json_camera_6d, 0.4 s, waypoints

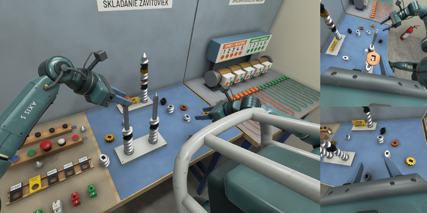R 187 31 768, -64 15 75, 63 -47 62, 62. L -116 -25 557, 61 28 74, 51 57 -64, 35. Base. Camera 651, 7 -76 -64
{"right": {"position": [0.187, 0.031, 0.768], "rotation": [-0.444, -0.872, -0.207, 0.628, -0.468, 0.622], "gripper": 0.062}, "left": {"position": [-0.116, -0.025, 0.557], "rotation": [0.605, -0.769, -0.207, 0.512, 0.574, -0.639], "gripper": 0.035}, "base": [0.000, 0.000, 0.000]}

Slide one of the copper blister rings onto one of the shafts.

{"right": {"position": [0.187, 0.031, 0.768], "rotation": [-0.444, -0.872, -0.207, 0.628, -0.468, 0.622], "gripper": 0.062}, "left": {"position": [-0.121, 0.033, 0.606], "rotation": [0.604, -0.770, -0.207, 0.512, 0.574, -0.639], "gripper": 0.000}, "base": [0.000, 0.000, 0.000]}
